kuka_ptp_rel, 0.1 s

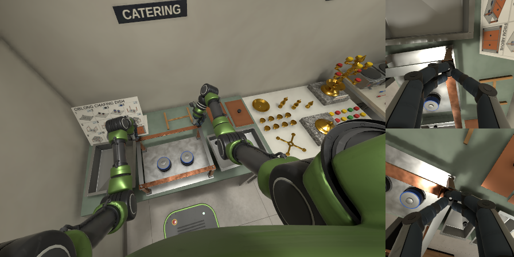R joints 3 32 57 35 -110 63, 623 -193 217, 0 0 -100, 50 -86 0, 4, tips 0 -11 145, 12 10 147, -12 10 147. L joints 0 14 85 10 -61 164, 625 204 218, -1 0 -100, 97 -24 -1, 4, tips 0 11 145, 12 -10 146, -12 -10 147. Torso joints 835. Base. Camera 103 -18 1026, 51 -13 -85, -25 -97 0

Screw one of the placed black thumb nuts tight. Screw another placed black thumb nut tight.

R: PTP_REL {A1 0.51, A2 -2.05, A3 3.19, A4 2.37, A5 4.78, A6 8.53}
R: GRIP(4.5)
L: PTP_REL {A1 1.26, A2 0.87, A3 -1.32, A4 7.22, A5 -2.74, A6 -11.93}
